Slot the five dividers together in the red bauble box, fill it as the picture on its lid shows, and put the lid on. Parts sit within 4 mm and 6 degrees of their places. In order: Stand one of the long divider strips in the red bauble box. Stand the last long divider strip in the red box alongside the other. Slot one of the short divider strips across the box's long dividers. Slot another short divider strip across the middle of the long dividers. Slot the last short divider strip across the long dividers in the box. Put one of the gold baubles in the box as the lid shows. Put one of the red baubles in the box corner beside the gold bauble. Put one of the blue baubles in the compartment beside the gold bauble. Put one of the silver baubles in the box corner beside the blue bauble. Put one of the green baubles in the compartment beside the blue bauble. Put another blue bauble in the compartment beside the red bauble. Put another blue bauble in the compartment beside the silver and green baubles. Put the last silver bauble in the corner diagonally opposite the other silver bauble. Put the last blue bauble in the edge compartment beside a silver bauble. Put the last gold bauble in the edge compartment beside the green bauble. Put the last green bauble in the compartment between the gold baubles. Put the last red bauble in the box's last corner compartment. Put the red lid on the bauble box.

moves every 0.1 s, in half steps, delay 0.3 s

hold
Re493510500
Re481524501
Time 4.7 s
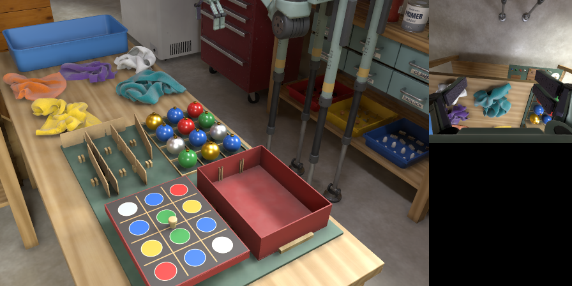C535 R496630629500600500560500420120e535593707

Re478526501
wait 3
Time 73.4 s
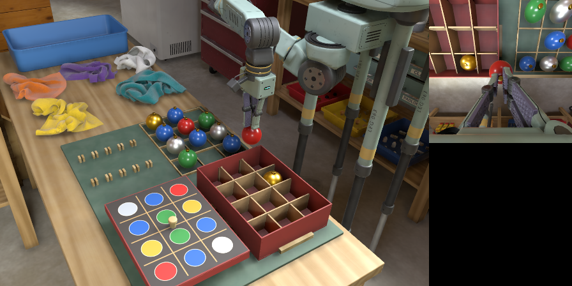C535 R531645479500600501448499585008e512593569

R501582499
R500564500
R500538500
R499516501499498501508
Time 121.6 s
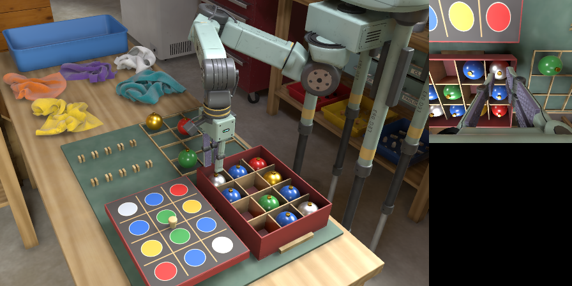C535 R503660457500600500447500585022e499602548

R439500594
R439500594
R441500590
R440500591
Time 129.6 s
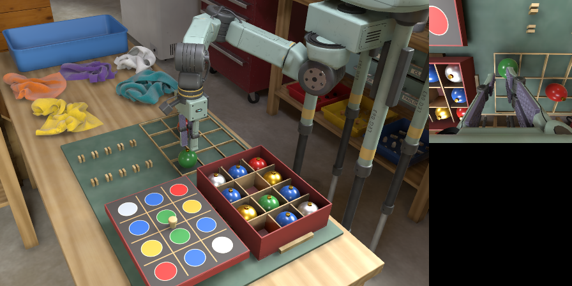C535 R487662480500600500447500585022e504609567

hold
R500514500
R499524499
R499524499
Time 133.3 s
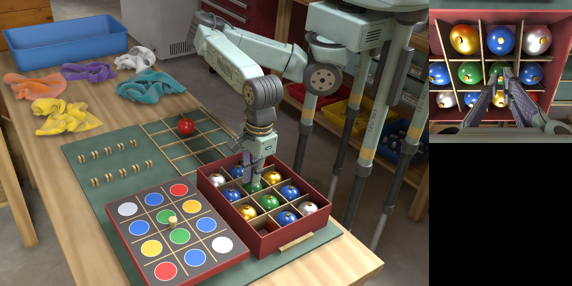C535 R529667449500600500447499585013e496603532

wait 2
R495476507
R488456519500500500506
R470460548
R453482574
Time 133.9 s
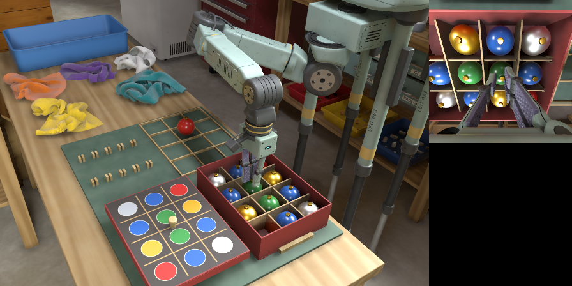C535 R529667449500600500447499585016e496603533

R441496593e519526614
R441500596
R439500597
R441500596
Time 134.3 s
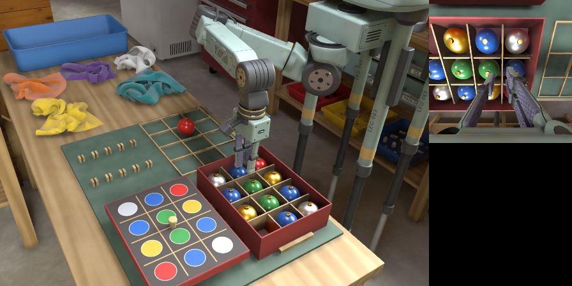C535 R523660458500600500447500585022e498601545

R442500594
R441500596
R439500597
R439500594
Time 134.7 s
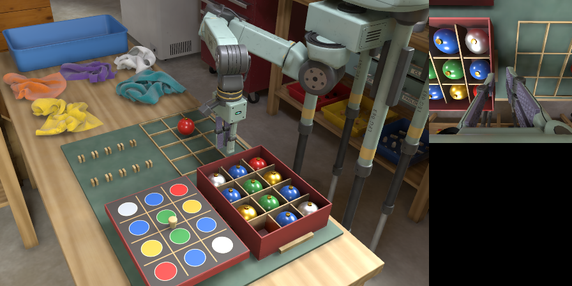C535 R511660477500600500447500585022e505607567

R438500596e563498567
R439502594e563488559
R442506594
R442512594
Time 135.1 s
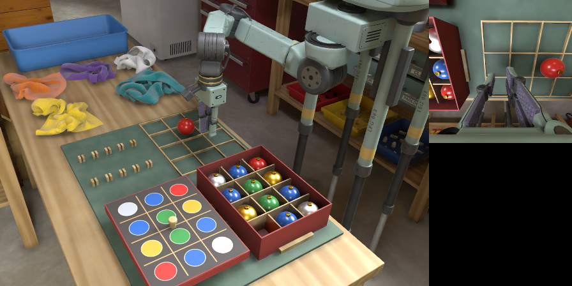C535 R498660497500600500447500585022e516612585

R452516578500500500500
R461514559
R478510533
hold
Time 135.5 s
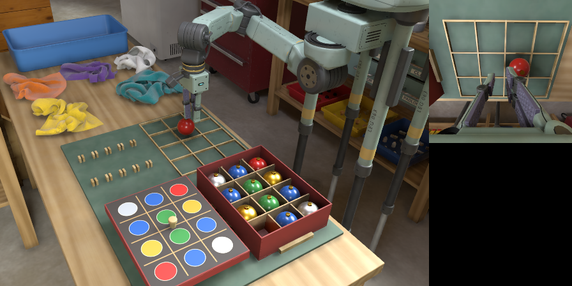C535 R486661517500600500447500585022e528613596

hold
hold
hold
R500512500
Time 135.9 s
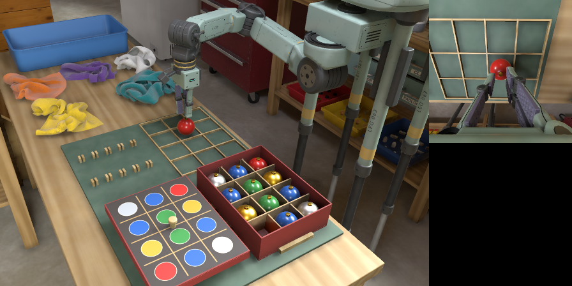C535 R481663525500600500447500585022e531615599

R497522500
R500524500
R500516500500500500486
R500508500
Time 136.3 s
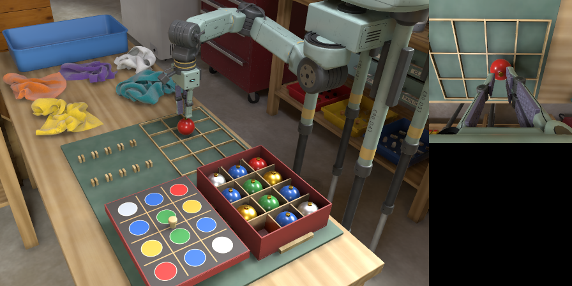C535 R481664525500600500447500585022e531616599

hold
R500502500
hold
hold
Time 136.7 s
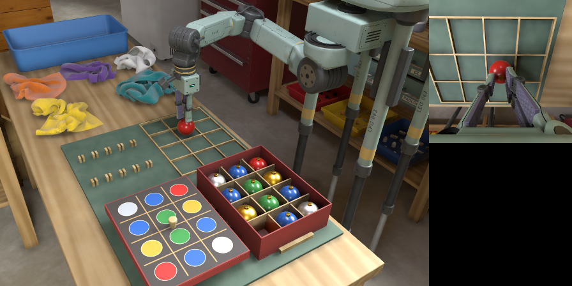C535 R481667525500600500447500585018e531617599

hold
hold
R500474500
R500444500
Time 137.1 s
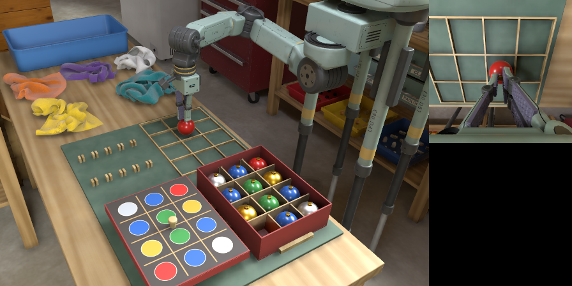C535 R481668525500600500447500585008e531617599

R502412496e508424488
R506402486e507414481
R518410460
R531434432
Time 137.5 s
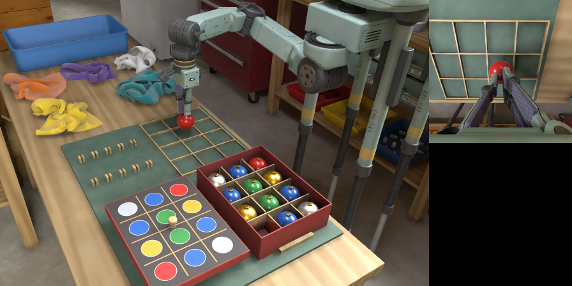C535 R481660525500600500447500585008e531615599

R540464410
R545486398e446480446
R547500396e442490441
R547502396e446484436
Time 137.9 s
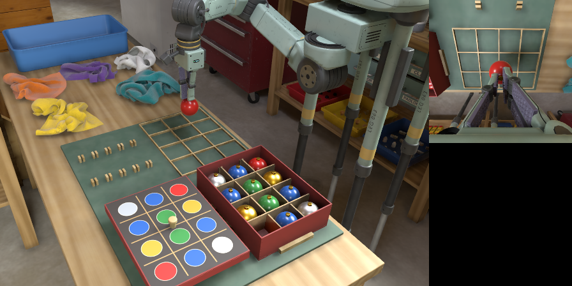C535 R485644515500600500447500585008e530600594

R547502396
R547500396e452476422
R547500394e447488413
R545500398e442508407
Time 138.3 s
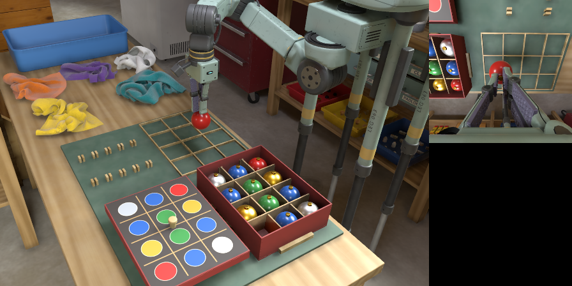C535 R495643494500600501447499585008e520596582

R546500395e442516402
R545502398e455506398
R547502396e468492395
R547500396e468508389
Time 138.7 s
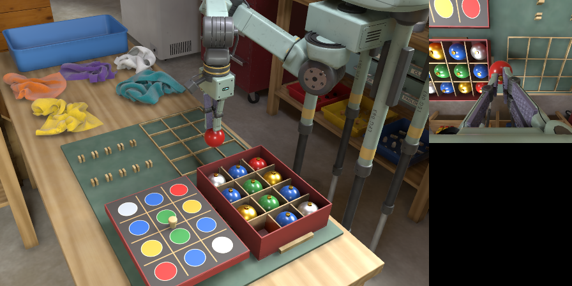C535 R505643472500600501447499585008e509593564

R547500396e474512384
R547500396e486502389
R546498395e499490388
R547500394
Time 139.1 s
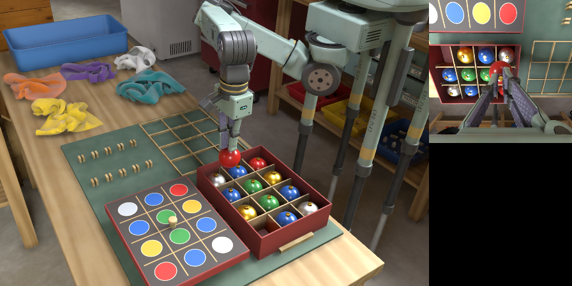C535 R514643451500600501447499585008e500593542

R547502394
R545506401
R540526410
R534554424
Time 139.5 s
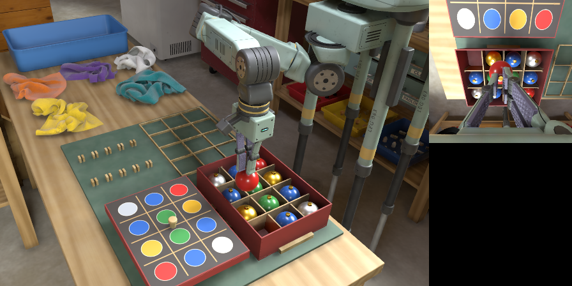C535 R524643429500600501447499585008e499593518

R520580453
R507588481
R500582497
R499562501
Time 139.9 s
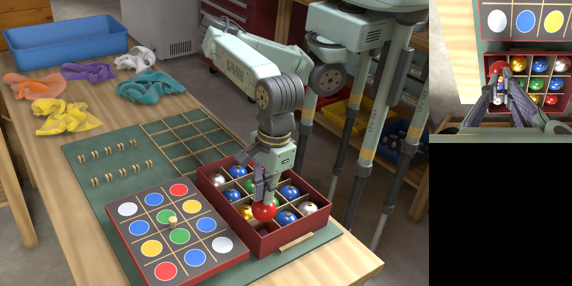C535 R532651412500600501447499585008e503594498

R499536501
R499516501500500500507
hold
hold
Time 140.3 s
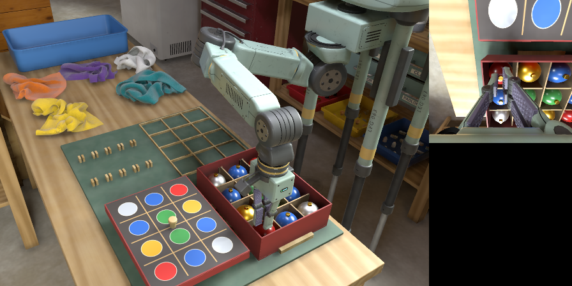C535 R533666410500600500447500585008e502601495

R500498500
R500498500
hold
hold
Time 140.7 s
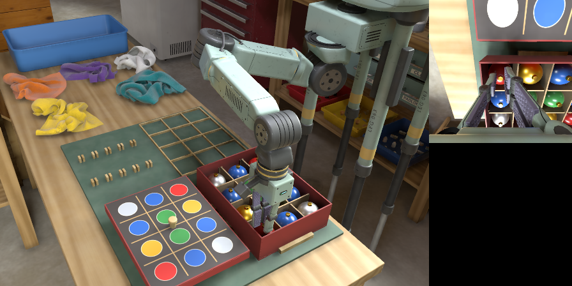C535 R532667411500600500447500585016e501602495

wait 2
R490476501
R476454500500500500520
R445450498
R417466497
R398484497
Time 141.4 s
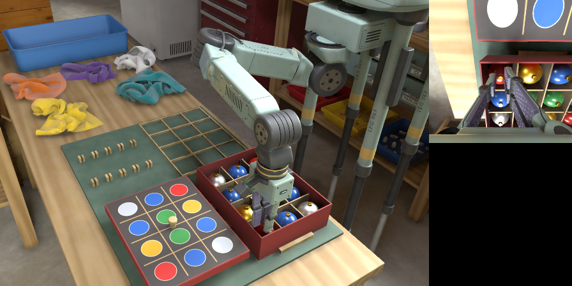C535 R532665411500600500447499585016e501601495

R393494497
R391500498
R393502497
R393502497
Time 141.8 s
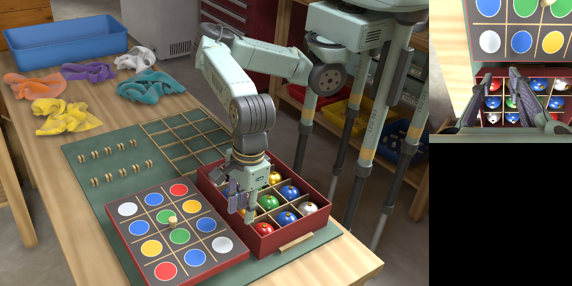C535 R517657410500600500447500585036e501599499

R395500497499502501500
R412500498
R434500498
R466500498
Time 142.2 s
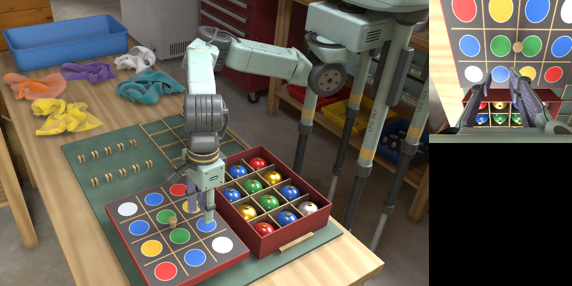C535 R495658410501600501447500585036e500602499

hold
hold
hold
R500514500
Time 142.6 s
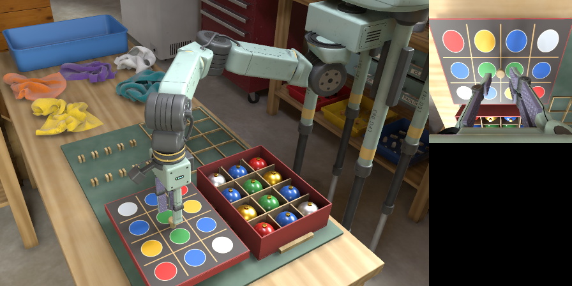C535 R481658409500600500448500586036e500604497

R503530500
R503538500
R500534500500500500464
R500522500
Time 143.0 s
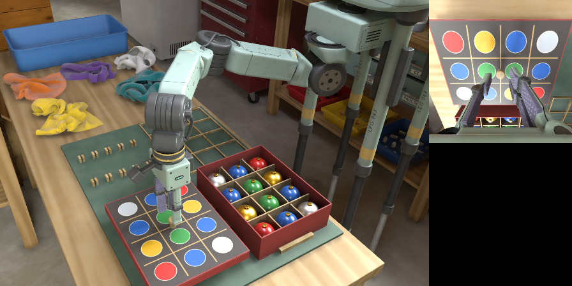C535 R481658409500600500448500585036e500604498

hold
hold
R500500500
hold
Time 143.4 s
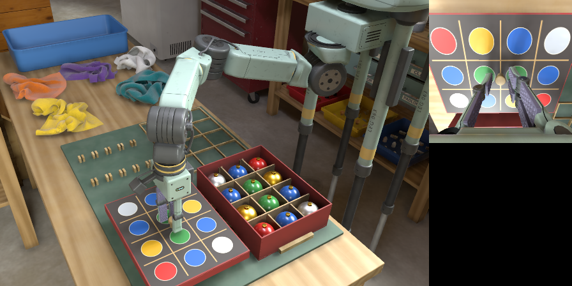C535 R481665409500600500448500585028e499608498

hold
R500468500
R505436503
R523410514
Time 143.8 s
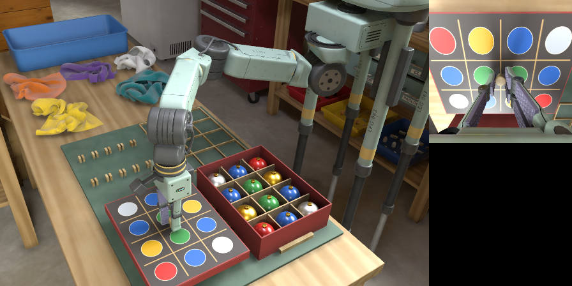C535 R481665409500600500448500585018e499608498

R545416529
R573442545e497466551
R592474558
R601494562
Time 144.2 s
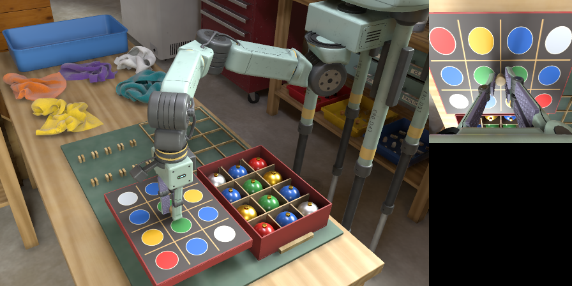C535 R483655410500600500448500585017e500603499

R601498562
R604502563
R601506562e493506544
R603518564e487528536
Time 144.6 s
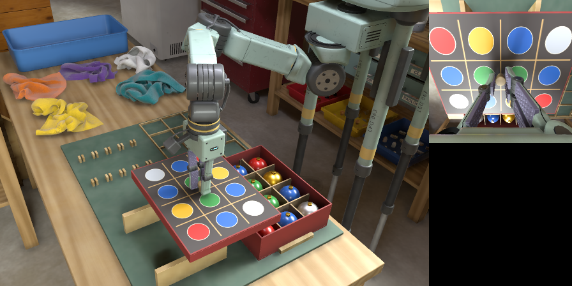C535 R500647421499600499448500586017e499596511

R596528559e488526529
R581534551501498499500
R560530537
R534520520
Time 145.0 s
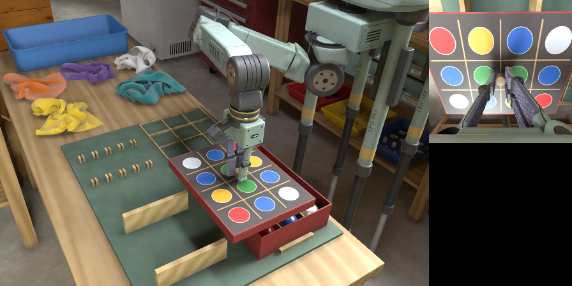C535 R520648433499600499448500586017e498596521

hold
hold
R500500500
hold
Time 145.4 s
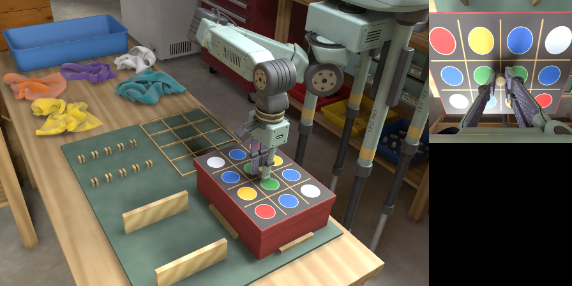C535 R533654441499600500447500585017e497598524

R500508500
R500516500
R501522499
R503522500
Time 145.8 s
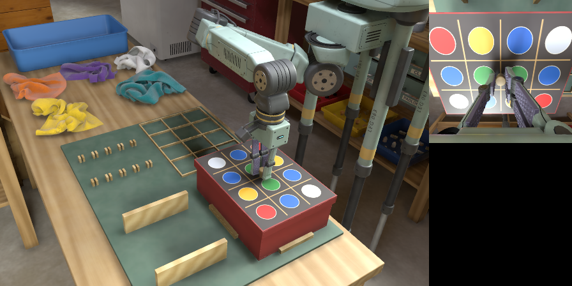C535 R533654442500600500447500585017e497598524

R501522501
R499520501
R500512500
R500504500
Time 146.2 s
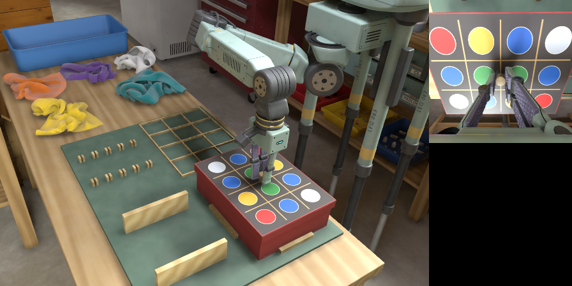C535 R534658441500600500447500585017e497599524

hold
hold
R500504500501502499515
hold
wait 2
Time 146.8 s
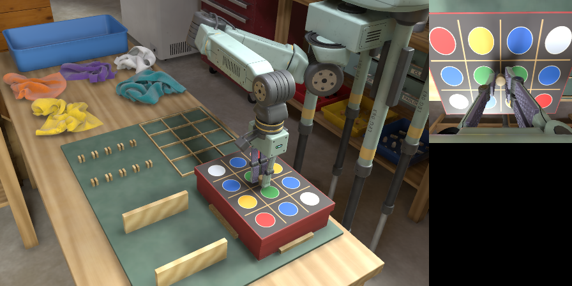C535 R533661442500600500447500585017e496601524

hold
hold
R500486500
R500462500
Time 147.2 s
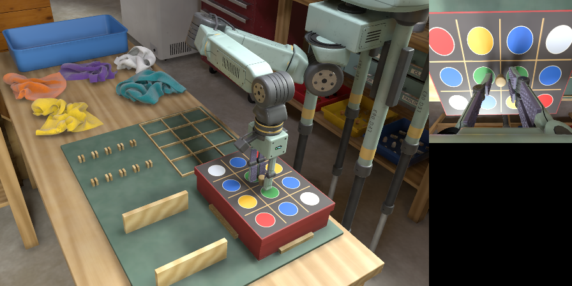C535 R533661442500600500448500585032e496601524

R500434500499500501538
R500414500
R500414500500500500500
R500428500e510476496
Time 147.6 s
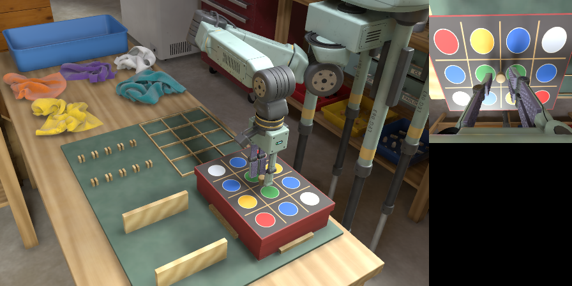C535 R533656442500600500448500585032e497599524

R500452500
R500480500
R500496500
hold
